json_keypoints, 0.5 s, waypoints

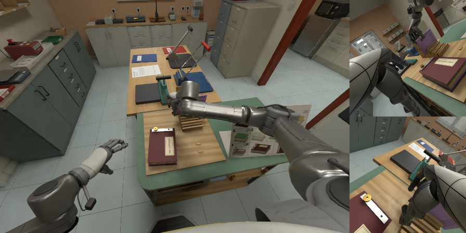R 657 -84 1065, -1 13 -99, 98 20 2, 24, tips 15 23 122, 17 78 124, 7 47 80, -11 44 71. L 415 181 1063, 39 -23 -89, -76 46 -45, 104, tips 9 10 133, 25 -112 135, 6 -113 135, -11 -113 131. Base. Head -10 48. Camera 132 -13 1603, 66 -12 -74, -17 -98 0
{"right": {"points": [658.2, -100.5, 1184.0, 635.5, -88.9, 1064.7, 678.5, -80.1, 1065.5], "thumb": [15.1, 22.6, 121.7], "index": [16.8, 78.2, 123.9], "middle": [6.9, 47.2, 80.1], "ring": [-11.0, 43.7, 70.8]}, "left": {"points": [368.6, 209.5, 1170.3, 367.9, 209.9, 1035.3, 462.3, 152.9, 1091.4], "thumb": [8.8, 9.9, 133.1], "index": [24.9, -112.4, 134.9], "middle": [6.5, -112.6, 135.3], "ring": [-11.3, -113.2, 131.3]}, "base": [0.0, 0.0, 0.000], "head": [-0.174, 0.837]}

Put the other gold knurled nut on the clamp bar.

{"right": {"points": [715.0, -259.2, 1247.4, 688.2, -237.4, 1130.4, 730.7, -225.5, 1131.2], "thumb": [15.4, 22.5, 121.7], "index": [16.8, 78.8, 123.4], "middle": [6.9, 47.2, 80.2], "ring": [-11.0, 43.8, 70.6]}, "left": {"points": [368.7, 209.1, 1170.3, 368.0, 209.8, 1035.3, 462.4, 152.7, 1091.2]}, "head": [-0.176, 0.837]}
